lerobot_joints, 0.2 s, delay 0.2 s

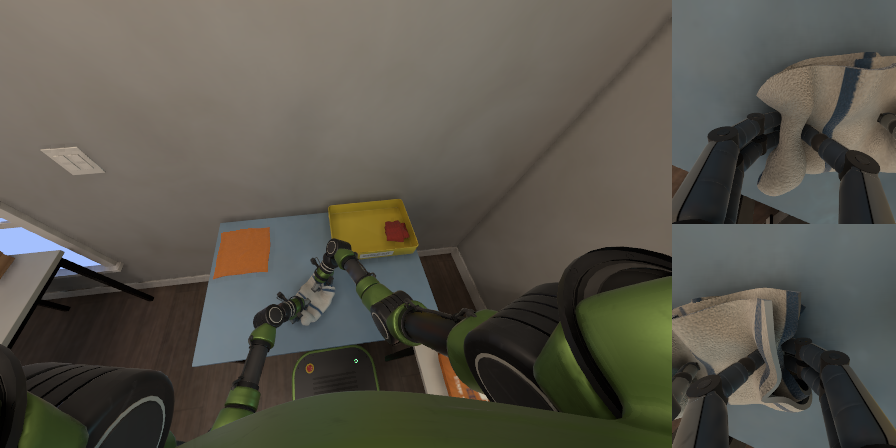R joints -20 14 55 44 -88 63, 435 1 803, -6 9 -99, 60 -79 -11, 11, tips 0 -26 145, 12 2 146, -12 3 147. L joints -11 -23 93 45 -42 112, 333 107 803, 6 -8 -99, 60 -79 11, 16, tips 0 24 144, 12 -11 146, -12 -7 146. Torso joints 785. Base. Head -8 56. Camera 101 -10 1779, 55 -8 -83, -14 -99 0
{"right_j1.pos": -19.6, "right_j2.pos": 14.4, "right_j3.pos": 55.0, "right_j4.pos": 43.5, "right_j5.pos": -87.7, "right_j6.pos": 63.0, "right_grip.pos": 9, "right_thumb_x.pos": 0.0, "right_thumb_y.pos": -25.9, "right_thumb_z.pos": 144.5, "right_index_x.pos": 11.5, "right_index_y.pos": 2.1, "right_index_z.pos": 145.6, "right_middle_x.pos": -11.5, "right_middle_y.pos": 3.2, "right_middle_z.pos": 146.6, "left_j1.pos": -11.3, "left_j2.pos": -22.8, "left_j3.pos": 93.5, "left_j4.pos": 45.1, "left_j5.pos": -42.5, "left_j6.pos": 111.7, "left_grip.pos": 13, "left_thumb_x.pos": 0.0, "left_thumb_y.pos": 24.1, "left_thumb_z.pos": 144.3, "left_index_x.pos": 11.5, "left_index_y.pos": -10.5, "left_index_z.pos": 146.2, "left_middle_x.pos": -11.5, "left_middle_y.pos": -7.1, "left_middle_z.pos": 145.9, "t1.pos": 785.4, "forward.pos": 0.0, "left.pos": 0.0, "turn_left.pos": 0.0, "pan.pos": -7.9, "tilt.pos": 56.0}

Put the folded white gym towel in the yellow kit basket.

{"right_j1.pos": -19.8, "right_j2.pos": 10.1, "right_j3.pos": 70.9, "right_j4.pos": 43.6, "right_j5.pos": -95.8, "right_j6.pos": 71.3, "right_grip.pos": 0, "right_thumb_x.pos": 0.0, "right_thumb_y.pos": -14.2, "right_thumb_z.pos": 141.3, "right_index_x.pos": 11.5, "right_index_y.pos": -5.6, "right_index_z.pos": 142.1, "right_middle_x.pos": -11.5, "right_middle_y.pos": -6.8, "right_middle_z.pos": 141.7, "left_j1.pos": -11.3, "left_j2.pos": -25.9, "left_j3.pos": 105.4, "left_j4.pos": 39.0, "left_j5.pos": -49.3, "left_j6.pos": 120.2, "left_grip.pos": 0, "left_thumb_x.pos": 0.0, "left_thumb_y.pos": 13.0, "left_thumb_z.pos": 141.7, "left_index_x.pos": 11.5, "left_index_y.pos": -0.7, "left_index_z.pos": 142.7, "left_middle_x.pos": -11.5, "left_middle_y.pos": 1.1, "left_middle_z.pos": 142.6, "t1.pos": 785.3, "forward.pos": 0.1, "left.pos": -0.1, "turn_left.pos": 0.0, "pan.pos": -8.0, "tilt.pos": 56.0}
